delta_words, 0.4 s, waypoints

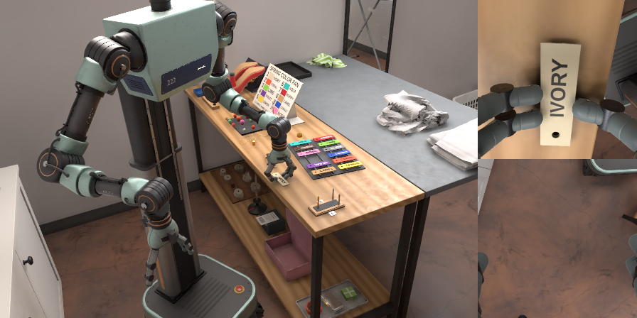R -249 830 845, 0 100 0, 61 0 80, 126, tips 0 -75 146, 12 74 147, -12 74 147. L 101 970 1436, 0 100 0, -92 0 -40, 24, tips 0 21 130, 12 -20 130, -12 -20 131. Base. Camera 976, -4 51 86, 100 7 0

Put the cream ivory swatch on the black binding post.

R right 0 tipaway 0t500500500i500500500m500500500 L right 2 up 30 near 2 tipaway 0 close 15t500496498i500503499m500502499 B500500500
